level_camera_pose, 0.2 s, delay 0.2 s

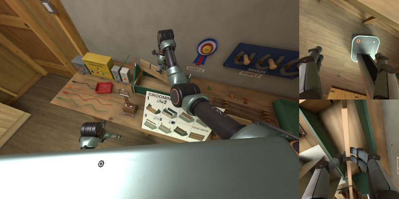R 85 526 538, 2 100 3, 59 -4 81, 1, tips 0 -11 144, 12 7 146, -12 8 146. L -267 713 114, 0 100 0, 100 0 6, 126, tips 0 75 145, 12 -74 147, -12 -74 147. Base. Camera 742, 0 87 50, 100 0 0
R521631385502600503559496581001t500500500i500500500m500500500 L433678279500600500600500506126t500500500i500500500m500500500 B500500500

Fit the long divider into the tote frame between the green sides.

R521632385501600503544496590000t500520490i500481490m500484492
